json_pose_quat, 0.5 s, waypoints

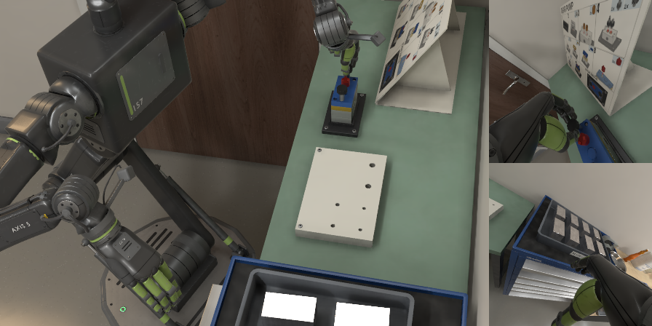R 401 -374 203, 0 0 -100, 100 0 0, 96, tips 15 -12 123, 21 106 124, 4 106 125, -13 107 122, -28 104 102. L 386 388 131, 0 -1 -100, 27 -96 0, 17, tips 15 -31 124, 24 -62 125, 5 -64 125, -10 -40 60, -21 -40 55. Base. Camera 1031 -796 1302, -44 51 -74, 82 57 -10
{"right": {"position": [0.401, -0.374, 0.203], "rotation": [0.001, -0.707, -0.707, 0.000], "gripper": 0.096, "thumb": [0.015, -0.012, 0.123], "index": [0.021, 0.106, 0.124], "middle": [0.004, 0.106, 0.125], "ring": [-0.013, 0.107, 0.122], "little": [-0.028, 0.104, 0.102]}, "left": {"position": [0.386, 0.388, 0.131], "rotation": [0.002, 0.991, 0.135, -0.001], "gripper": 0.017, "thumb": [0.015, -0.031, 0.124], "index": [0.024, -0.062, 0.125], "middle": [0.005, -0.064, 0.125], "ring": [-0.010, -0.040, 0.060], "little": [-0.021, -0.040, 0.055]}, "base": [0.000, 0.000, 0.000]}

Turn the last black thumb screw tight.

{"right": {"position": [0.401, -0.374, 0.204], "rotation": [0.000, -0.707, -0.707, 0.000]}, "left": {"position": [0.385, 0.388, 0.131], "rotation": [0.001, 0.973, -0.233, 0.000], "gripper": 0.002, "thumb": [0.018, -0.057, 0.114], "index": [0.022, -0.050, 0.120], "middle": [0.005, -0.048, 0.118], "ring": [-0.010, -0.040, 0.058], "little": [-0.021, -0.041, 0.052]}, "base": [0.000, -0.001, 0.000]}
